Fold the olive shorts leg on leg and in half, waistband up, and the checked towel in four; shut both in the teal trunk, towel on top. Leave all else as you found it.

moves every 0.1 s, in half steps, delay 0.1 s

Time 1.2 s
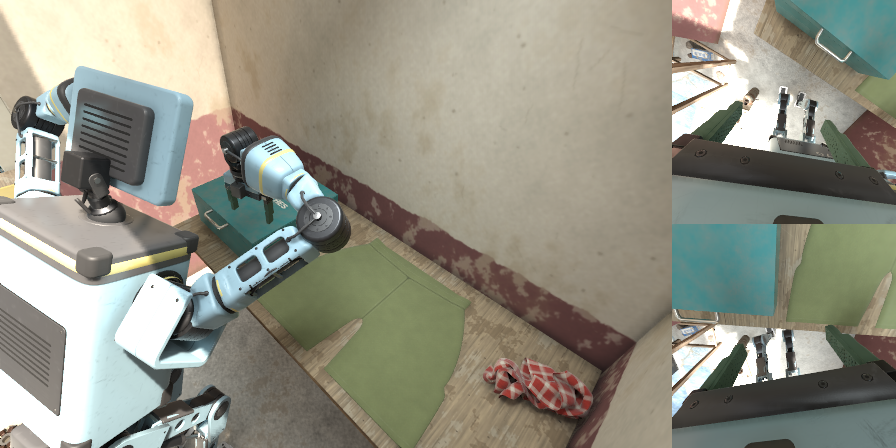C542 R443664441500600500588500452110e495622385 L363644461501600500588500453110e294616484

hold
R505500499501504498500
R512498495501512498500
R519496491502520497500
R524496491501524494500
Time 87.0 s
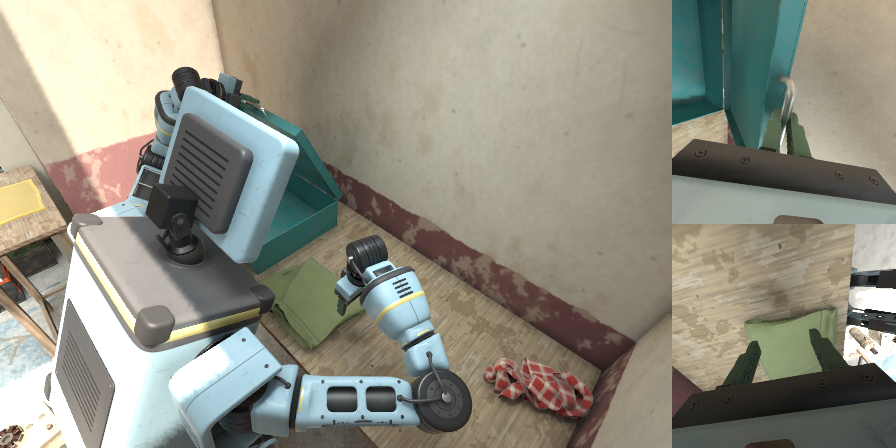C542 R513697391491599511427500431069e545662315 L439614515563547562534412533010e363654489

L485498470 B513508499
L484498472 B513507499
L484498472500498500500 B513507499
L486498473 B512507499
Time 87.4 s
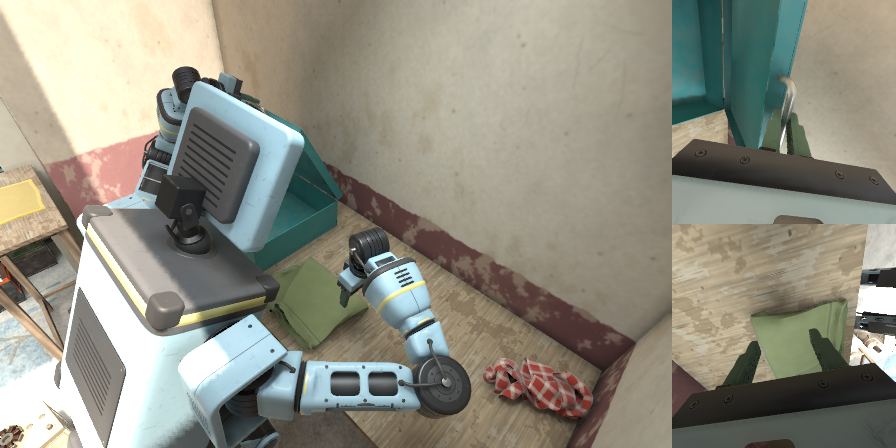C542 R514697397491599511427500431069e547662322 L439614515563547561534412533010e364653496

L487498474 B511507499
L486498476 B510507499
L488498477 B510507500
L487498478 B509506500
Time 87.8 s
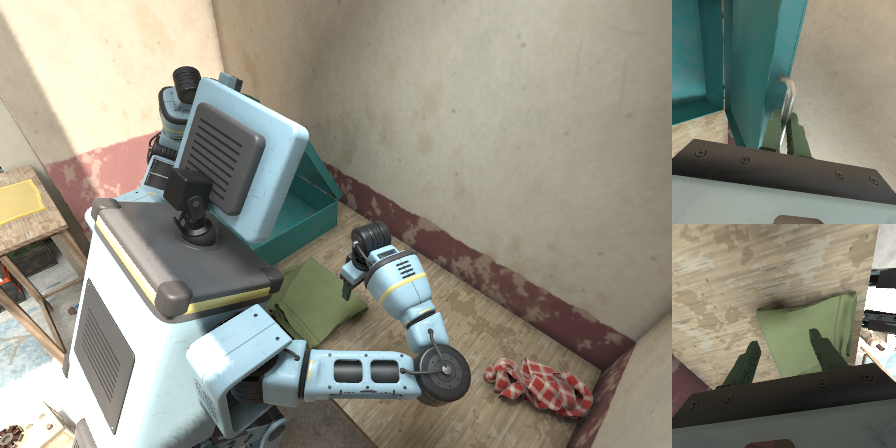C542 R516697403491599511427500432069e548662327 L439614515563547562534412533010e366652502

L488498481 B509505499
L487498483 B508504499
L490498485 B507504500
L491498488 B506504500
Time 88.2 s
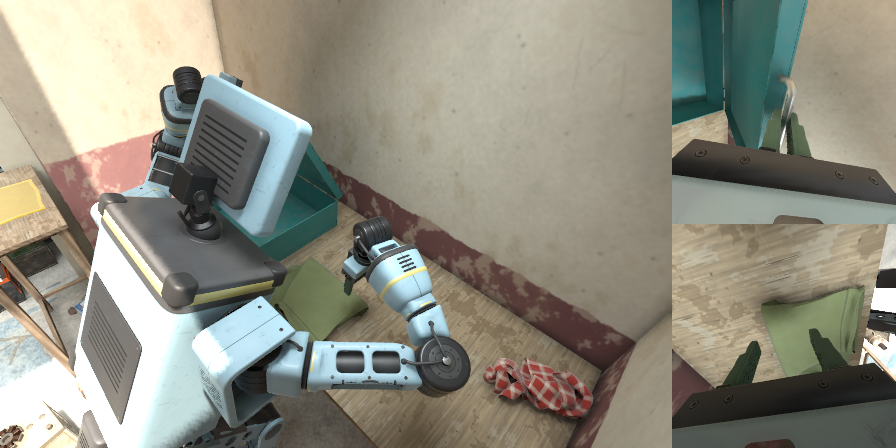C542 R517696406491599511427500432069e549662331 L439614515563547562534412533010e368652506

L491498488 B505504499
L490498489 B505503499
L491498492 B504502500
L493498496 B503502500
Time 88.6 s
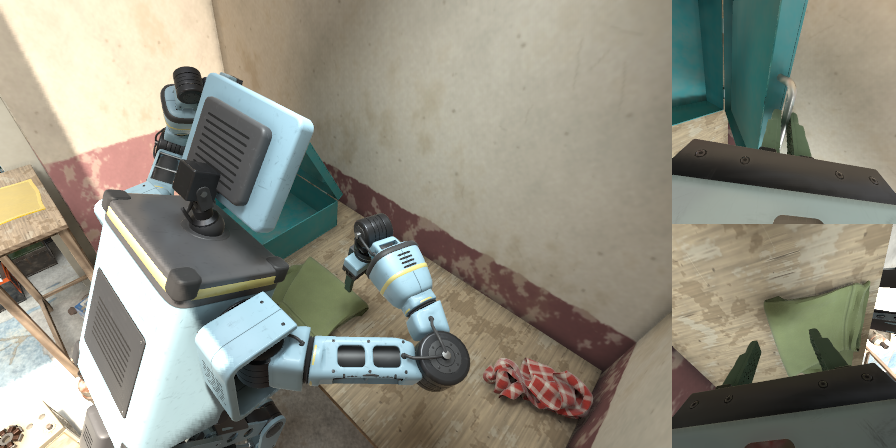C542 R518696409491599511427500432069e550662334 L439615515563547562534412533010e369651509

L493498496
hold
hold
hold
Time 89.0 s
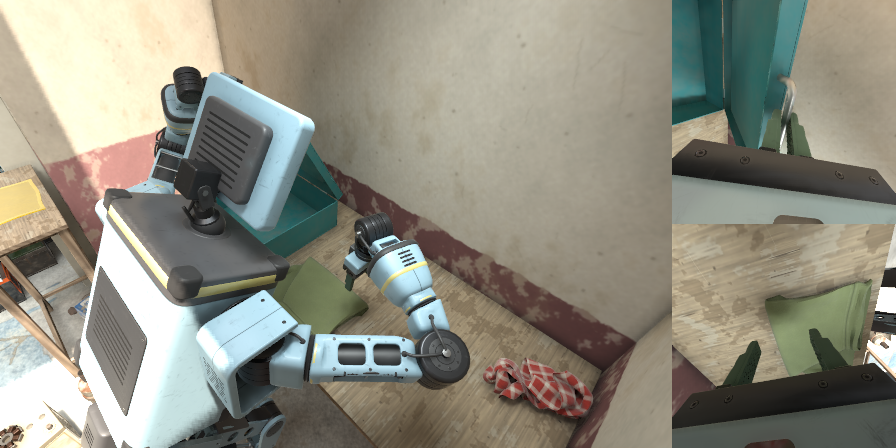C542 R518697410491599511427500432069e550662335 L439614515563547562534412533010e369651510

L508494507e497492501
Re500500500 L516486516e495480497
L529480526e493474496
L539476537e506474497
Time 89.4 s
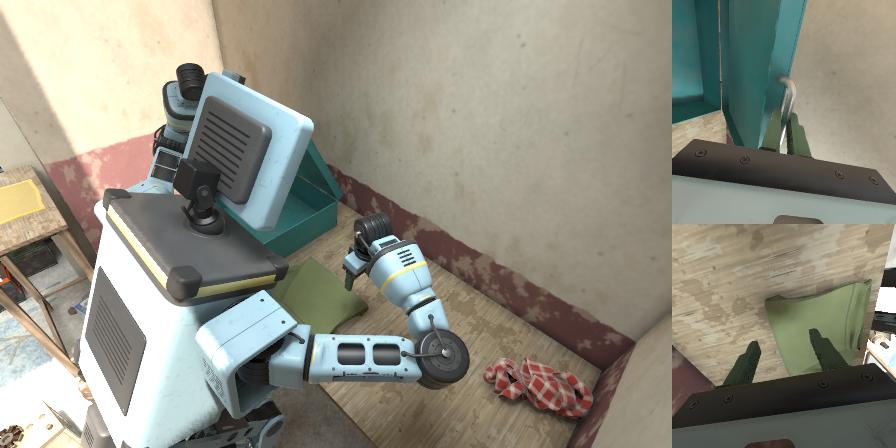C542 R518697410491599511427500432069e550662335 L442613517563548561534412533010e369649509

L546474544
L552474549
L556478551
L556480551
